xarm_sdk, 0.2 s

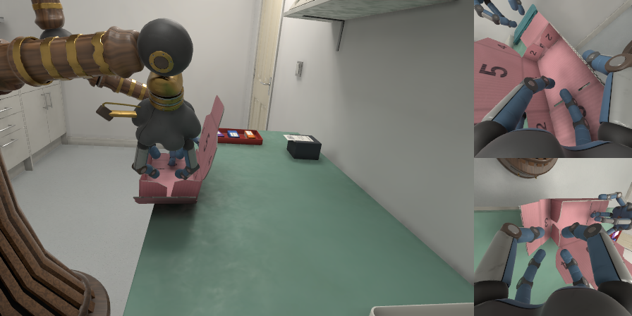R 529 -190 1013, -3 50 -87, 66 66 35, 55, tips 0 -37 179, 37 0 179, 0 38 179, -38 0 179. L 521 99 917, 7 -90 -42, -100 -6 -2, 160, tips 0 87 180, 8 0 178, 7 -93 179, -30 5 176. Base. Camera 586 -800 1266, 15 92 -36, 99 -13 9
right.set_servo_cartesian([529.3, -190.3, 1012.6, 157.8, -20.5, 143.1])
right.set_gripper_position(238)
right.move_thumb(0.0, -36.9, 179.4)
right.move_index(37.0, 0.1, 178.6)
right.move_middle(-0.2, 37.5, 178.6)
right.move_ring(-37.5, 0.1, 178.6)
left.set_servo_cartesian([520.7, 98.7, 917.0, -177.6, -65.1, -88.5])
left.set_gripper_position(697)
left.move_thumb(0.0, 86.6, 179.6)
left.move_index(7.9, 0.3, 177.6)
left.move_middle(6.8, -93.2, 179.1)
left.move_ring(-30.0, 4.5, 176.5)
base.move(0.0, 0.0, 0.0)

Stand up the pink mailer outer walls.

right.set_servo_cartesian([529.9, -190.2, 1012.3, 157.8, -20.6, 143.1])
right.set_gripper_position(237)
right.move_index(37.0, -0.2, 178.4)
right.move_middle(-0.2, 37.2, 178.5)
right.move_ring(-37.8, 0.3, 178.4)
left.set_servo_cartesian([516.9, 97.0, 910.2, -179.8, -68.0, -86.0])
left.set_gripper_position(610)
left.move_thumb(0.0, 81.7, 179.8)
left.move_index(7.3, 0.3, 176.8)
left.move_middle(10.6, -82.5, 180.2)
left.move_ring(-45.0, 8.6, 179.9)
base.move(-0.1, -0.1, 0.0)
